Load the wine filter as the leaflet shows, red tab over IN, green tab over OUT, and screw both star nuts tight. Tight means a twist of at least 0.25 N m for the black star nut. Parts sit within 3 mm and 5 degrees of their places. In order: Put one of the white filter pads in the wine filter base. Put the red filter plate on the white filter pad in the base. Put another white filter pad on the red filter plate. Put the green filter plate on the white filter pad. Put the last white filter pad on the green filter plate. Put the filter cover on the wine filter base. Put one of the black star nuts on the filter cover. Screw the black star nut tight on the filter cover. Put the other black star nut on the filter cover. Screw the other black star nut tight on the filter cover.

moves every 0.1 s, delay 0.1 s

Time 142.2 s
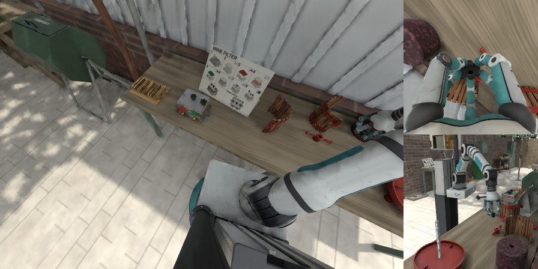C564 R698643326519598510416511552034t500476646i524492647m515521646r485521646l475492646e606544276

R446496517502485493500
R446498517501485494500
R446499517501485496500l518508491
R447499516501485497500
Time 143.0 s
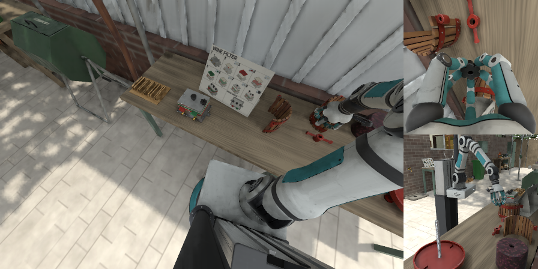C564 R650641342525594523403524509034t500476646i524492647m515521646r485521646l475492646e574526268

R448499517499485500500
R448499517499485500500
R448499517499485500500
R448499517499485501500
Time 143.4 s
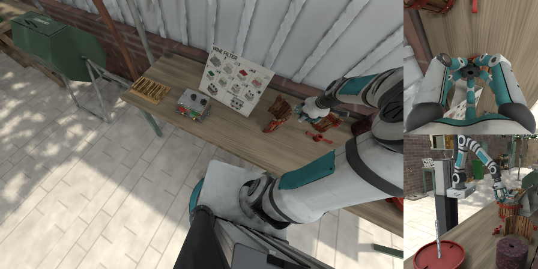C564 R631641349521594526404525490034t500476646i524492647m515521646r485521646l475492646e568525266

R448499517499485501500
R448500517499485500500
R448499517500485500500
R448499518500485501500
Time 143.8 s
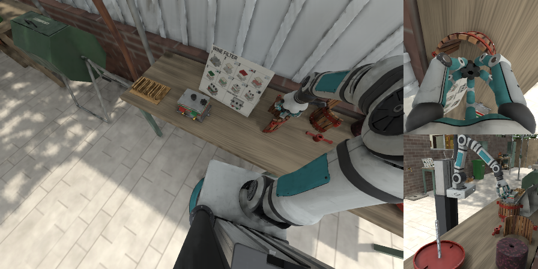C564 R608641357516594529408525469034t500476646i524492647m515521646r485521646l475492646e562524264

R448499517500485501500
R448500517500484500500
R448499517500484500500
R448499518500485500500
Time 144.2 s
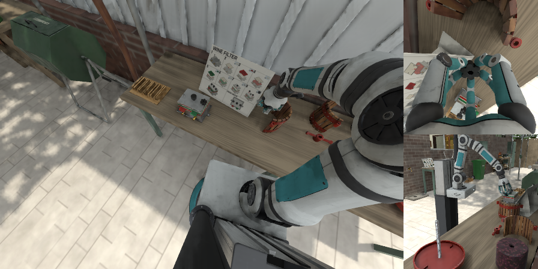C564 R586641364510594531418526448034t500476646i524492647m515521646r485521646l475492646e559524264

R448499518500485501500
R448500517501485501500
R449499518501485500500
R449499518501485500500
